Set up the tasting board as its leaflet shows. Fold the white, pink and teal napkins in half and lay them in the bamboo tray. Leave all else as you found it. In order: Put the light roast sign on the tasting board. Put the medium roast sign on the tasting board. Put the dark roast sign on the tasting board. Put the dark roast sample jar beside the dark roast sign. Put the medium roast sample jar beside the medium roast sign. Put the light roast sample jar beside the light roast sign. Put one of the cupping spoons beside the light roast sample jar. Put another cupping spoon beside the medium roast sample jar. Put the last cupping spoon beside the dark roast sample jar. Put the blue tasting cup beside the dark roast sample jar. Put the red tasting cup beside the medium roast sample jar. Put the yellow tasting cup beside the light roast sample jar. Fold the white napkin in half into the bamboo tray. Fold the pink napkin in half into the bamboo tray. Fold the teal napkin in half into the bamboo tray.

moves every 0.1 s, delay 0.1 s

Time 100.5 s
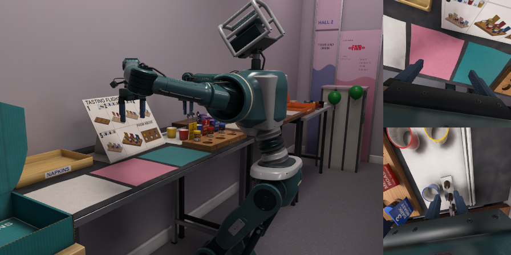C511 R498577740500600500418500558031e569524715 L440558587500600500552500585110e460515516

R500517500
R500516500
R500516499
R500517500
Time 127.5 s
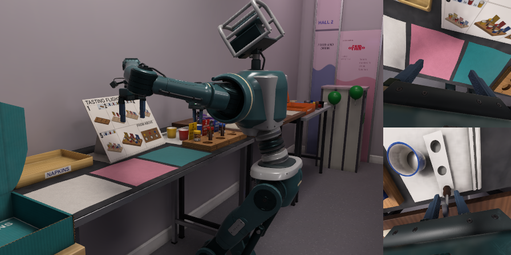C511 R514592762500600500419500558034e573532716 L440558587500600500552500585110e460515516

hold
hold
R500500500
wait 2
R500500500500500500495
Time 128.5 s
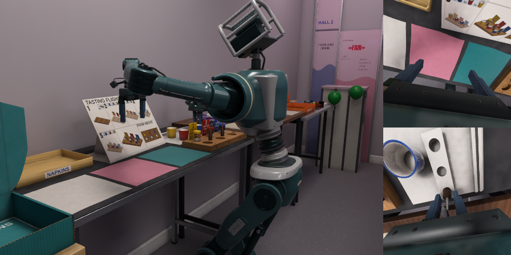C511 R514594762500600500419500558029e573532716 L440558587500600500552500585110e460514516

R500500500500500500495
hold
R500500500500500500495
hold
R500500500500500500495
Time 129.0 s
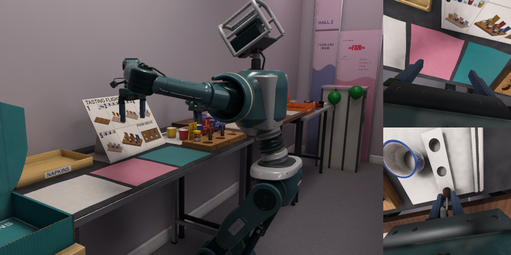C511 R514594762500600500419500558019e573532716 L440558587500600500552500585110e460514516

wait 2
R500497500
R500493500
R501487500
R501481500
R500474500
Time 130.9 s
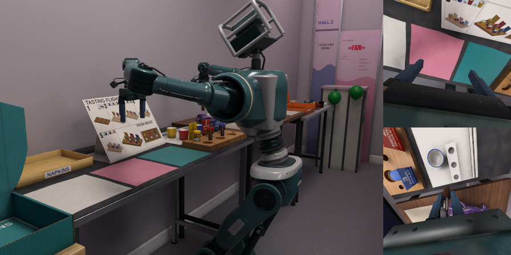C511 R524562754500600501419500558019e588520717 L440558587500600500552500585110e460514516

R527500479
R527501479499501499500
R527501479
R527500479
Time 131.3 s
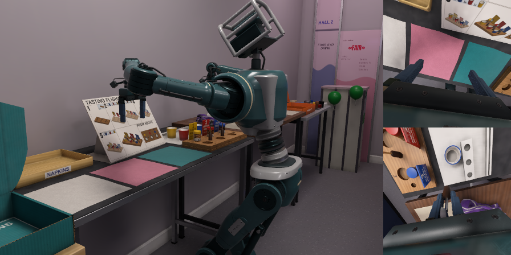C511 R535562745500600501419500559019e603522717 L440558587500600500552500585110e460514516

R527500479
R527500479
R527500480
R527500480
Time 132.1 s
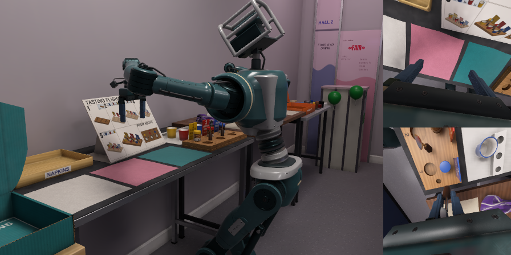C511 R558562726500600501420499560019e628529709 L440558587500600500552500585110e460514516

R513517490e515509490
R506525495e510508493
R502531498e507505494
R500533500e506503495
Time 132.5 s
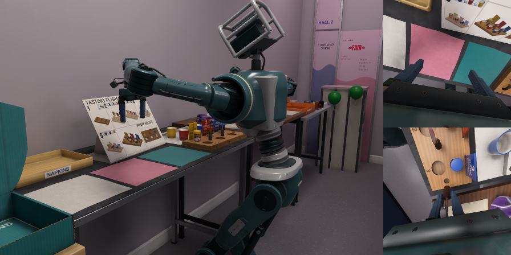C511 R564569721500600500420500560019e635533705 L440559587500600500552500585110e460515516

R500531500e505503496
R500526500
R500521500
R500515500
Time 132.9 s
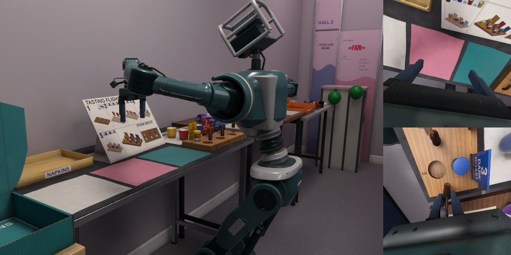C511 R564582721500600500420500560019e637534703 L440558587500600500552500585110e460515516

R500508500
R500503500
R500501500
hold
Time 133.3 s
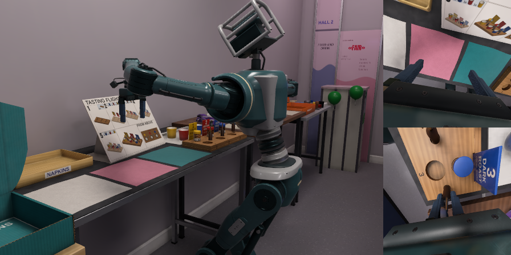C511 R564587721500600500420500560019e637534703 L440558587500600500552500585110e460515516

hold
R500500501
R501501501
R501502501
R501503500
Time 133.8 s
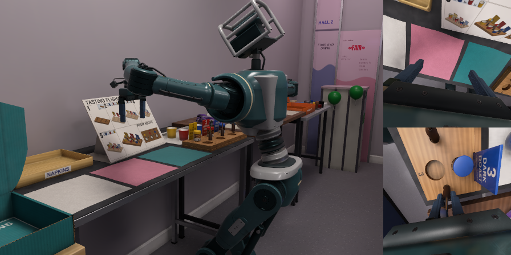C511 R565587722500600500420500560019e637534703 L440558587500600500552500585110e460515516

R500504500
R500504500
R500504500
R500503500
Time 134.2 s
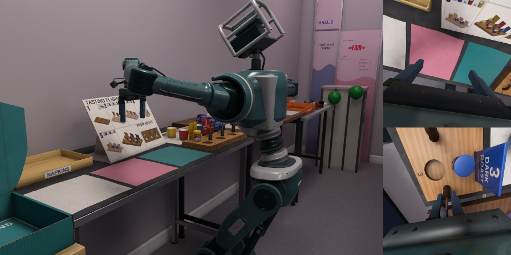C511 R565589722500600500420500560019e637534703 L440558587500600500552500585110e460515516

hold
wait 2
R500501500
R500502500
R500504500
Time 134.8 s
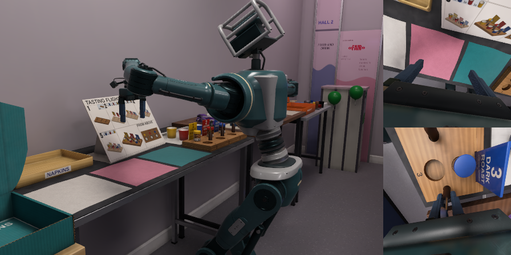C511 R565590722500600500420500560019e637534703 L440558587500600500552500585110e460515516

R500505500
R500506500
R500506500
R500505500
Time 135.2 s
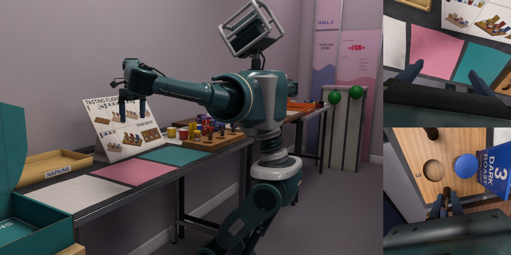C511 R565592722500600500420500560019e637534703 L440558587500600500552500585110e460515516

R500503500
hold
hold
R500501500500500500515
hold
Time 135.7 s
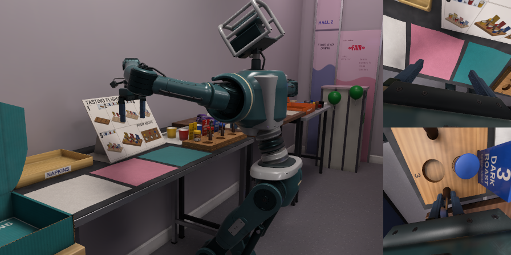C511 R565593722500600500420500560019e637534703 L440558587500600500552500585110e460515516

hold
hold
hold
hold
R500497500
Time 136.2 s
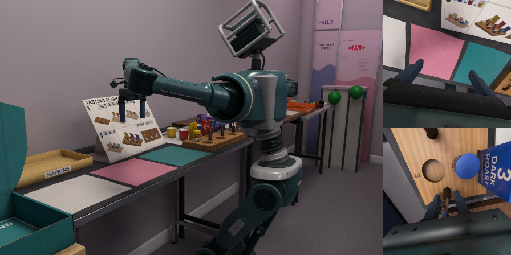C511 R565593722500600500420500560034e637534703 L440558587500600500552500585110e460515516

R500494500
R500488500
R500482500
R500475500
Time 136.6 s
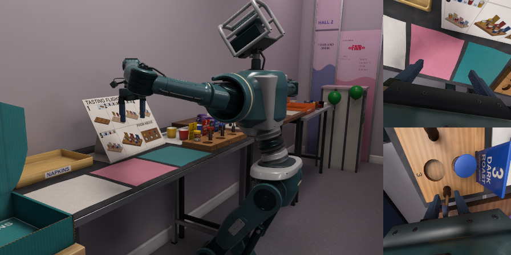C511 R565589722500600500420500560034e637534703 L440558587500600500552500585110e460515516

R500471500
R499469500
R499468500
R497470501
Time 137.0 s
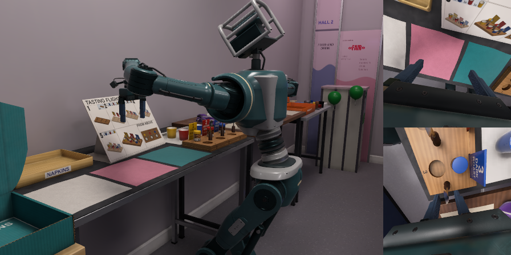C511 R565576722500600500420500560034e637533703 L440558587500600500552500585110e460515516

R493475502500499500506
R485484504500494500500
R477492505500490500511
R471498506500488499500
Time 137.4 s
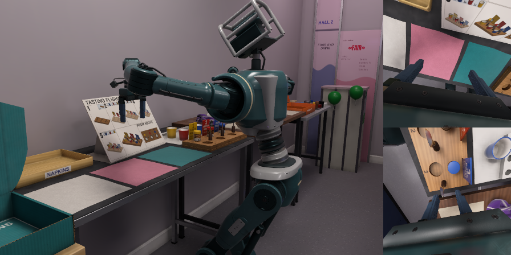C511 R560567723500600500416500555044e632531707 L440558587500600500552500585110e460515516

R468501507500488500505
R468503508500488500500
R469502507500488500505e472488509
R468502507500488501500
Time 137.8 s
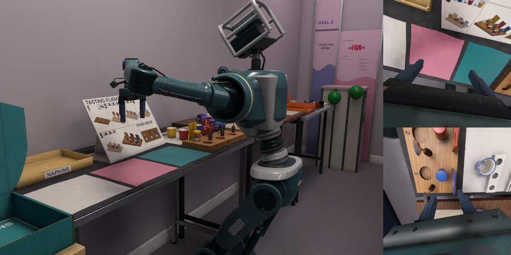C511 R546567726501600500408501539054e620528713 L440558587500600500552500585110e460515516

R467500508500488501505
R467502507500487500500
R467502507500487500506
R468502507500488501500
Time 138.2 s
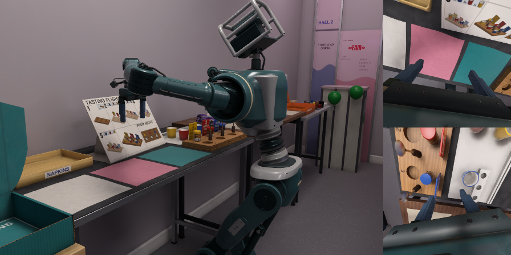C511 R532568730501600499402501520064e607523716 L440558587500600500552500585110e460514516

R469501507500488501505
R469502507501488500500
R471505507501489500500
R478512505500491501500
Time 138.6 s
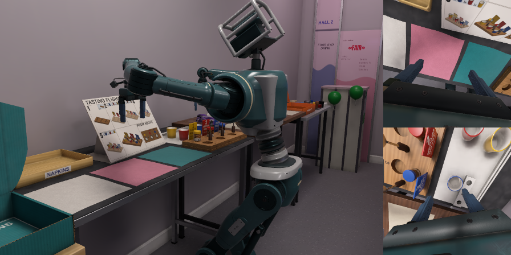C511 R518569733501600500400501502071e593521718 L440558587500600500552500585110e460514516

R487519503500495501500
R494526502
R498531501
R500533500
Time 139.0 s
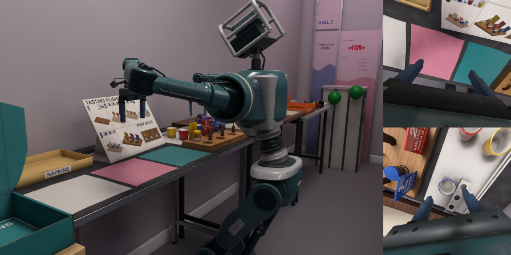C511 R513578734500600499400500495071e586524718 L440558587500600500552500585110e460514516

R500531500e500506500
R500526500
R500520500
R500514499
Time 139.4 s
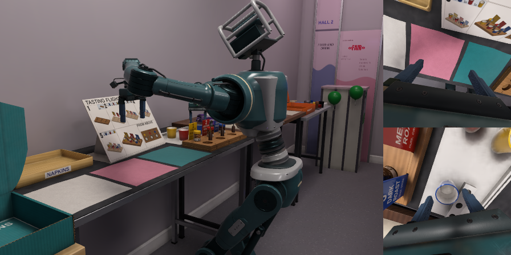C511 R513591734500600500400500495071e586527718 L440558587500600500552500585110e460515516

R500509500
R500504500
hold
hold
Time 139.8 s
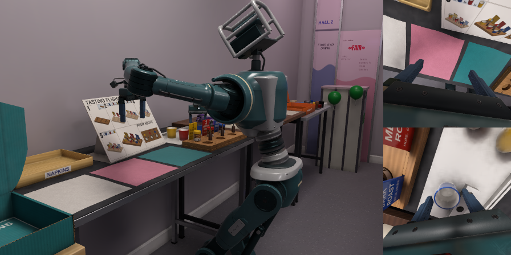C511 R513594734500600500400500495071e585529718 L440558587500600500552500585110e460515516

hold
R500499500500500500497
hold
R500500500500500500497
hold
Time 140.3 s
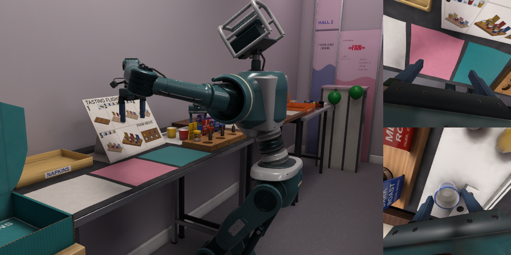C511 R513594734500600500400500495065e586529718 L440558587500600500552500585110e460515516

R500500500500500500497
hold
R500500500500500500497
hold
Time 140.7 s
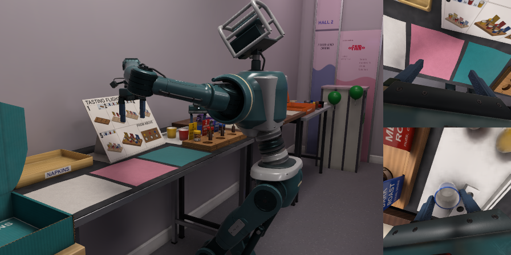C511 R513594734500600500400500495059e586529718 L440558587500600500552500585110e460515516

R500500500500500500497
hold
R500500500500500500497
hold
hold
R500500500500500500497
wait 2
R500498500
R500494500
R500487500
R500482500
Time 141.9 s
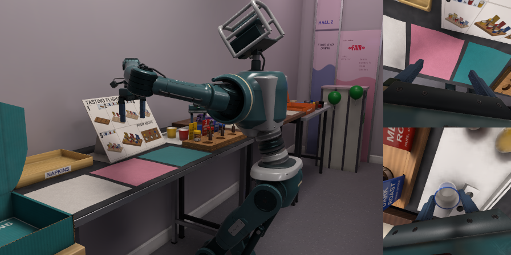C511 R513593734500600500400500495057e586528718 L440558587500600500552500585110e460515516

R500476500
R500472500
R500469500
R500468500
